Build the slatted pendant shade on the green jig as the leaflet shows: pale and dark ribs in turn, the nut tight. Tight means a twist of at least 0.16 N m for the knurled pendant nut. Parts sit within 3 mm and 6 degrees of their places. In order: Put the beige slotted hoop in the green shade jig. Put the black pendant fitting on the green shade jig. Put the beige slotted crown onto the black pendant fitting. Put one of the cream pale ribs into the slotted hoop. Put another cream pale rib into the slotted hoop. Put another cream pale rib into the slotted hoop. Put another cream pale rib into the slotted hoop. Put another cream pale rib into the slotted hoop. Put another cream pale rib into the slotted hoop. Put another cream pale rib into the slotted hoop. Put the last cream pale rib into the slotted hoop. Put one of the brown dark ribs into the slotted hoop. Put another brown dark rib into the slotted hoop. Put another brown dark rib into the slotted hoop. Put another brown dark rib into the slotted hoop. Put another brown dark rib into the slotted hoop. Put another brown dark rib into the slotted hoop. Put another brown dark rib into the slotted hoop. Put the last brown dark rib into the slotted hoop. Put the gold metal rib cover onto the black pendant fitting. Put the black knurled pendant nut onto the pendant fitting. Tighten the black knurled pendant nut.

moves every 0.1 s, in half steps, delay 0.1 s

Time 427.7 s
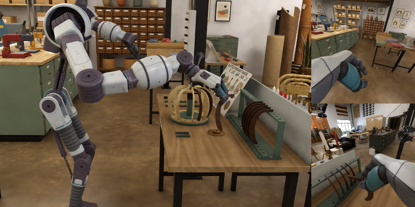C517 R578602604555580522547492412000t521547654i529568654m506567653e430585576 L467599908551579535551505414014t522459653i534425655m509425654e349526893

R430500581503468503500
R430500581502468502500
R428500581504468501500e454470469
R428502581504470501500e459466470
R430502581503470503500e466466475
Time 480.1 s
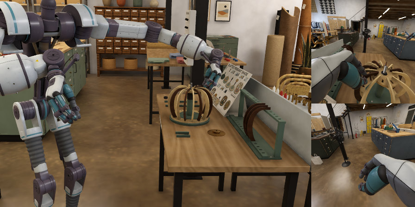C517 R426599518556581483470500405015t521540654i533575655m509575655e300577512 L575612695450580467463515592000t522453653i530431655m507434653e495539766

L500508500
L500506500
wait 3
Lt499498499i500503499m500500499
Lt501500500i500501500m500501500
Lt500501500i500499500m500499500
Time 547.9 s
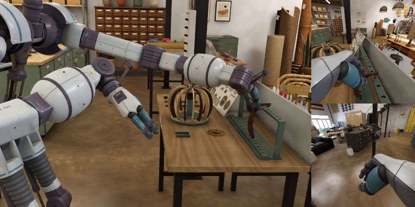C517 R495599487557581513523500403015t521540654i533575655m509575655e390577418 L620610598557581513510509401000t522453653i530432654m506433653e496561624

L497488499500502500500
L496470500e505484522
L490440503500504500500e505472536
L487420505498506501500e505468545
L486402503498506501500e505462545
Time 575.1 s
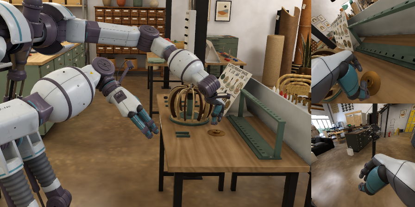C517 R495599487557581513523500403015t521540654i533575655m509575655e390577418 L582645633500600500453500412024t524473633i525411636m508446591e489543676

Lt500503500i500498499
hold
hold
L500512500
L500526500
L497542499
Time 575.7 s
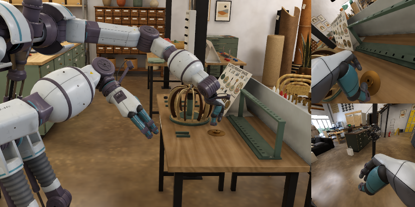C517 R495599487557581513523500403015t521540654i533575655m509575655e390577418 L582647634500600500453500412029t524476633i524408635m508446593e488543676

L499548498
L497546499
L500534500e502514487
L500522500
L500514500
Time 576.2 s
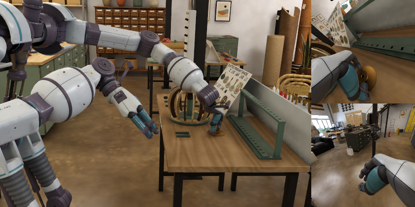C517 R495599487557581513523500403015t521540654i533575655m509575655e390577418 L582658633500600500453500412029t524476633i524408635m508446593e489549672

L497510499
L497508499
hold
hold
Lt500497500i500503501
Lt500495500i500505501
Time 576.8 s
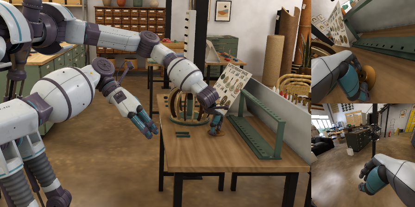C517 R495599487557581513523500403015t521540654i533575655m509575655e390577418 L582659634500600501453501412029t524476633i525408634m508446593e489550672

hold
L499506498t500496500i500504501
Lt500501500i500504501
Li500504501
Li500504501
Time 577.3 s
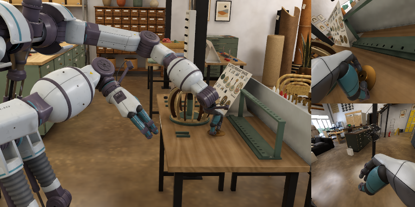C517 R494599487557581513523500403015t521540654i533575655m509575655e390577418 L582659634500600501453501412023t524473634i525414635m508446593e489550672

Li500504501
Li500504501
Li500505501
hold
Lt500499500i500500501
Lt501492498i501506498m500500498
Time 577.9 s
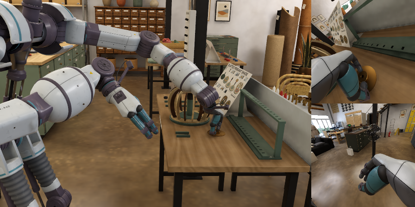C517 R494599487557581513523500403015t521540654i533575655m509575655e390577418 L582658634500600501454501411022t524474634i526417635m508446593e489550672

Lt501485496i502512495m500500496
Lt502481494i503517493
Lm500500496
Lt501482494i503518493m500500496
Lm500500496
Li503518493m501500496
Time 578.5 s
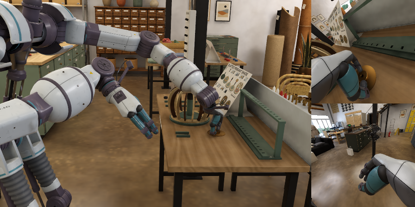C517 R494599487557581513523500403015t521540654i533575655m509575655e390577418 L582659633500600500453501412018t524470633i526417635m508446587e489550672

hold
Lm500500496
L500504500
L500500500
L501492502m500499498
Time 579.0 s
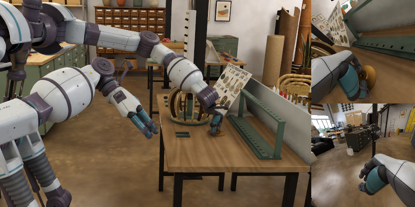C517 R495599487557581513523500403015t521540654i533575655m509575655e390577418 L582659633500600500453500412018t524470634i526417635m509446580e489550672

L501482502
L500464500t501487495i503515494m500499498
L500446500
L498426501t501485494i503517493e497458520
L497408504t502483492i503518491e495448525
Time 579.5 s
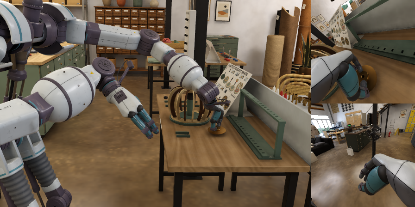C517 R495599487557581513523500403015t521540654i533575655m509575655e390577418 L582652633500600500453500412018t524470634i526418635m509444578e488546675

L497398506e490446532
L490402516m500500501e486450537
L484406526t501483492e480452544
L479408538e472456551
L473418548e466462556
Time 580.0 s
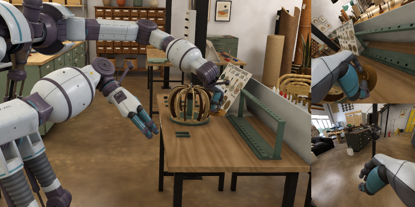C517 R495599487557581514523500403015t521540654i533575655m509575655e390577418 L579625638500600500453501412018t524470635i526418636m509444579e483531687

L469422557e458464563
L462432565e452470568
L459432573e445472572
L457436577e441476569
L455440578e438480567
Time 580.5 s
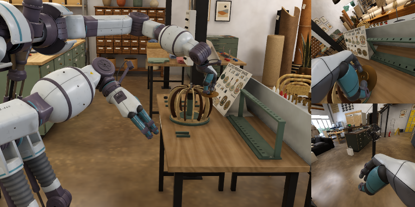C517 R495599487557581514523500403015t521540654i533575655m509575655e390577418 L570606654500600500453500412018t524470635i526418636m509444579e470523705

L456450575
L458464571
L461480568
L464492564
L466508561
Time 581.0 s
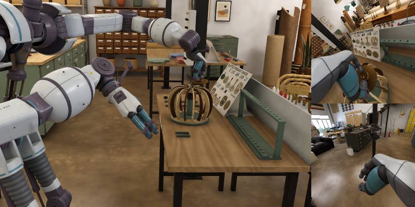C517 R495599487557581514523500403015t521540654i533575655m509575655e389577418 L559596673500600500453500412018t524470635i526418636m509444579e454522720

L470520554
L474526545
L482520530
L490510516
L497504506
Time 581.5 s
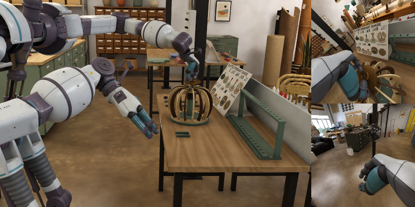C517 R495599487557581514523500403015t521540654i533575655m509575655e389577418 L553601685500600500453500412018t524470635i526418636m509444579e446525725

hold
hold
hold
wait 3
L500498500498500501500
L500498500496500502500
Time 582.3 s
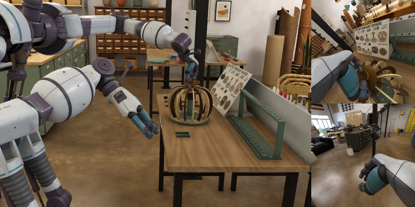C517 R495599487557581513523500403015t521540654i533575655m509575655e390577418 L552601686500600500453500412018t524470635i526418636m509444579e446525726

L499498503493500504500
L499496503492500506500
L498496505490500507500e496492502
L500498504489502506500
L500500504491500505500
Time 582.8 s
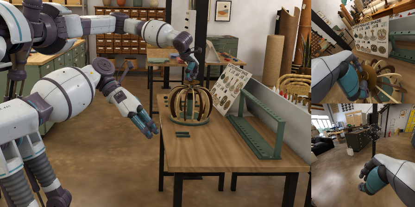C517 R495599487557581513523500403015t521540654i533575655m509575655e389577418 L552601686495600494453493412018t524470635i526418636m509444579e445525726

L497506504496500505500
L498506501
L500508500
L500506500
L500504500
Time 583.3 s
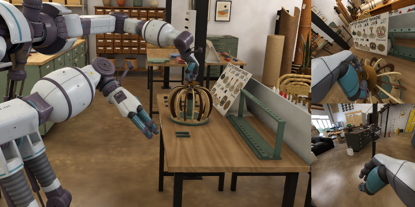C517 R495599487557581513523500403015t521540654i533575655m509575655e389577418 L552603686492599490453488412018t524470635i526418636m509444579e445525726

hold
hold
hold
L500500500
L500504500
L500510500
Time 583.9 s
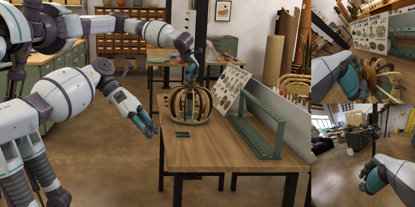C517 R495599487557581513523500403015t521540654i533575655m509575655e389577418 L552603687492599490453488412018t524470635i526418636m509444579e445525726

L500516500
L500516500
L500514500
L499510498
L499506498
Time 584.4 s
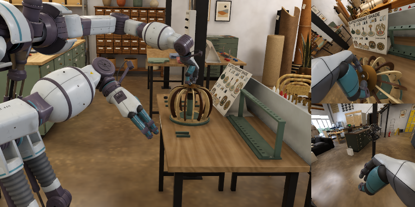C517 R495599487557581513523500403015t521540654i533575655m509575655e389577418 L552607687492599490453488412018t524470635i526418636m509444579e446526726

hold
hold
L500500500
L500502500
hold
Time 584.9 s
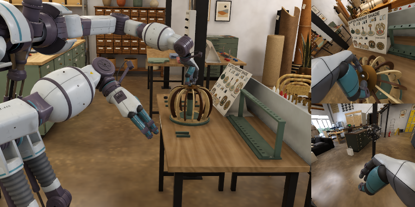C517 R495599487557581513523500403015t521540654i533575655m509575655e389577418 L552608686492599490453488412018t524470635i526418636m509444579e446526726

hold
L500502500t501487495i502514494
Lt500495498i500505498
L500502500500500500500t500501500i500499500
hold
Lt500502500
Lt500502500i500499500
Lt500504500i499497500
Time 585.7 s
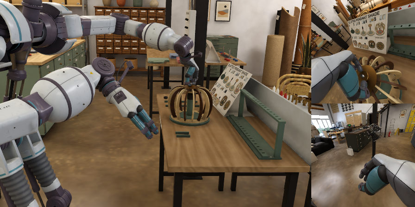C517 R495599487557581513523500403015t521540654i533575655m509575655e389577418 L552609686493599490453488413020t524471634i526417635m509444579e446526726

Lt500506500i499491500m500501504
Lt500505501i498488500m500500507
Lt500502499i498489499m500500507
Lm500500508
Lt500499499i499496500m500501506
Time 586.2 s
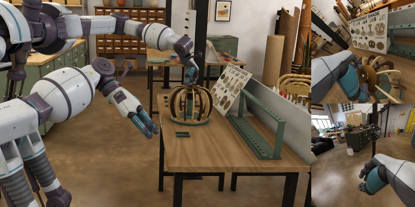C517 R495599487557581513523500403015t521540654i533575655m509575655e389577418 L552609686493599490453488412032t524477634i524404634m509445587e446526726

Lm500501505
Li500500501
hold
L500500500i500501502
L501494502i500502502
L501484502i500502501
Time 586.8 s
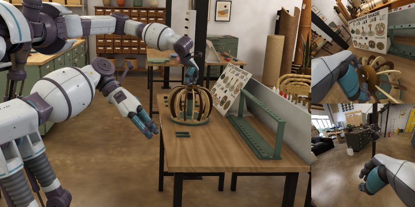C517 R495599487557581513523500403015t521540654i533575655m509575655e389577418 L552608686493599490453488412031t524476634i524404635m509446592e446526726

L502468504i500502500
L502458504i500502499
L502468504
hold
hold
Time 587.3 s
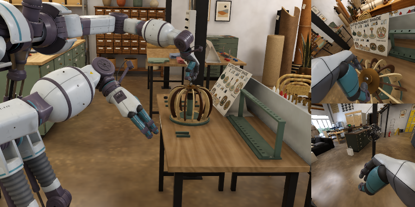C517 R495599487557581513523500403015t521540654i533575655m509575655e389577418 L552601687493599490453488413029t524476634i524407635m509446592e445525727

hold
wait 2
Lt500501501i500499502m500500501
Lt501506509i500491511m499498514
Lt502518518i502477519m498488539
Lt501530517i506470515m499453556
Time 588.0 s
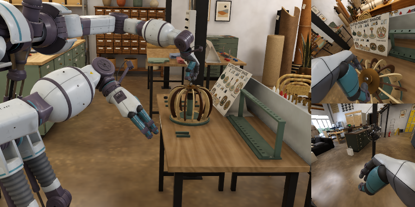C517 R495599487557581513523500403015t521540654i533575655m509575655e389577418 L552601687493599490453488412037t525480640i524400644m508446602e445525727

Lt498529508i508477506m501429544
Lt496518500i507492500m502449520
Li504497499m502470501
Lt498503499m501487499
hold
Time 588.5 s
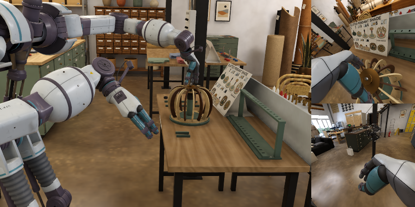C517 R495599487557581513523500403015t521540654i533575655m509575655e389577418 L552601687492599490453488413115t522513652i533376655m508378655e445525727

hold
L496498514t500491502i500500499m500506500
L490494532t500488502i500504500m500510500
L482488561t500486501i501506499m500511500
L477482585501500497500t500489500i501504498m500510500
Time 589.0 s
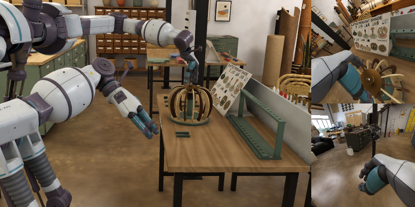C517 R495599487557581514523500403015t521540654i533575655m509575655e389577418 L551601690492599490453488412108t522506653i533380656m509376655e442526728

L472480601503500496500t500490500m500510500
L471480603504500498500t500491500i500504499m500511500
L472482605t500490500i500507500m500511500
L472484605504500498500t500490500i500510500m500511500
L470488606t500491500i500510500m500511500
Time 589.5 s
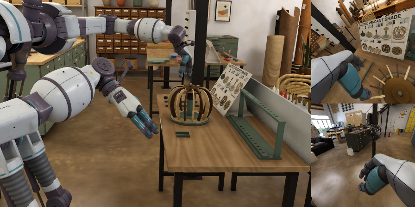C517 R495599487557581514523500403015t521540654i533575655m509575655e389577418 L544595718494599492453490412076t522488654i534389655m509395655e423528737

L470492606504500498500t500491500i500510500m500511500
L470496606t500492500i500511500m500505500
L472502605503498496500t500493500i500511500m500505500e448512514
L473512600503498496500t500498500i500505500m500504500e454514511
L473526595504500498500t500498500i500505500e459514508
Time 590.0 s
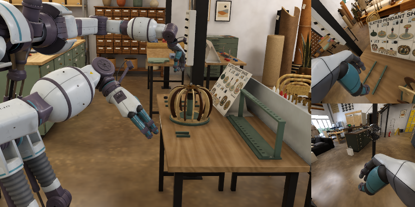C517 R495599487557581514523500403015t521540654i533575655m509575655e389577418 L537594744495600494453492412050t522476654i534405655m509406655e412530741

L477536589504500498500t500498499i500502499m500502499e467510506
L476554583504500498500t499500500i500501500m500501500e473510505
Re498494501 L478568575504500498500t499500500i500501500e480508504
L479580572503500496500
L482582568504500495500
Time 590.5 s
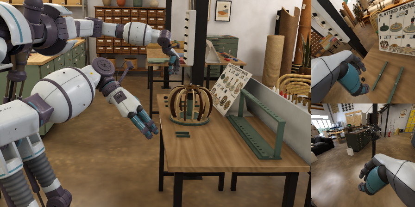C517 R495599487557581514523500403015t521540654i533575655m509575655e390578418 L530606767496600496453495412045t521475653i534409654m509410655e405533743

L477594568
L482586566503500496500
L483586566503500496500
L482586564
L481578559503498496500
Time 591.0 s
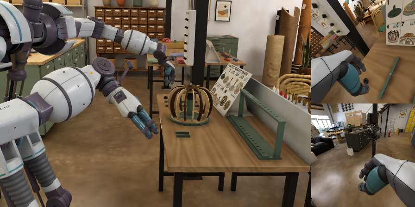C517 R495599487557581513523500403015t521540654i533575655m509575655e390577418 L525630787498600498453498412044t521475653i534410654m509410655e408533742

L487558545503498496500
L493538529504500498500
L497518511
L498506501502500499500
hold
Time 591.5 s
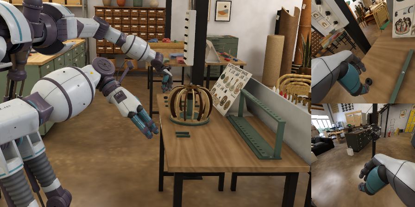C517 R495599487557581513523500403015t521540654i533575655m509575655e390577418 L522642796499600500453500412044t521475653i534410654m509410655e412534741

hold
hold
L500514504
L498530510
L497548511
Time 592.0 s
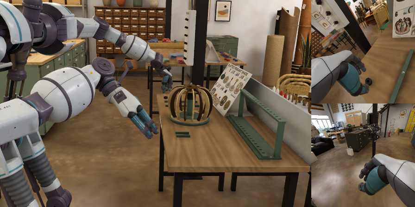C517 R495599487557581513523500403015t521540654i533575655m509575655e390577418 L522642796500600500453500412044t521475653i534410654m509410655e413534741

L497556511
L498550505
L499534503
L499520498
L497514499t501499500m500499500
